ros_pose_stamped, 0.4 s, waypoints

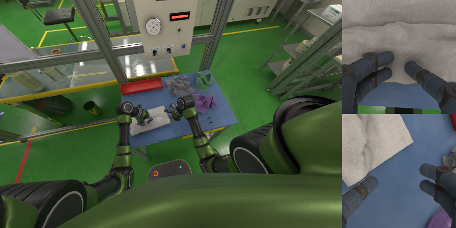R 489 -112 897, 59 17 -79, 79 -34 52, 52, tips 0 -35 146, 12 34 147, -12 34 147. L 468 83 858, 0 -1 -100, 0 -100 1, 13, tips 0 16 145, 12 -15 146, -12 -15 146. Base. Camera 95 -15 1635, 45 -11 -88, -23 -97 0
right_pose: {position: {x: 0.4891, y: -0.1118, z: 0.8975}, orientation: {x: 0.759, y: 0.564, z: 0.306, w: 0.114}}
right_gripper: {position: 0.0519}
right_thumb: {thumb_x: 0.0000, thumb_y: -0.0354, thumb_z: 0.1460}
right_index: {index_x: 0.0115, index_y: 0.0336, index_z: 0.1468}
right_middle: {middle_x: -0.0115, middle_y: 0.0336, middle_z: 0.1471}
left_pose: {position: {x: 0.4678, y: 0.0832, z: 0.8577}, orientation: {x: 1.000, y: -0.001, z: 0.001, w: 0.003}}
left_gripper: {position: 0.0134}
left_thumb: {thumb_x: 0.0000, thumb_y: 0.0156, thumb_z: 0.1450}
left_index: {index_x: 0.0115, index_y: -0.0145, index_z: 0.1462}
left_middle: {middle_x: -0.0115, middle_y: -0.0153, middle_z: 0.1462}
base: {forward: 0.0000, left: 0.0000, turn_left: 0.000}

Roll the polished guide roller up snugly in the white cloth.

right_pose: {position: {x: 0.4890, y: -0.1118, z: 0.8975}, orientation: {x: 0.759, y: 0.564, z: 0.306, w: 0.114}}
right_gripper: {position: 0.0520}
right_thumb: {thumb_x: 0.0000, thumb_y: -0.0355, thumb_z: 0.1459}
right_index: {index_x: 0.0115, index_y: 0.0338, index_z: 0.1467}
right_middle: {middle_x: -0.0115, middle_y: 0.0336, middle_z: 0.1470}
left_pose: {position: {x: 0.4820, y: 0.0831, z: 0.8561}, orientation: {x: 1.000, y: -0.001, z: 0.000, w: 0.004}}
left_gripper: {position: 0.0145}
left_thumb: {thumb_x: 0.0000, thumb_y: 0.0158, thumb_z: 0.1451}
left_index: {index_x: 0.0115, index_y: -0.0160, index_z: 0.1470}
left_middle: {middle_x: -0.0115, middle_y: -0.0160, middle_z: 0.1465}
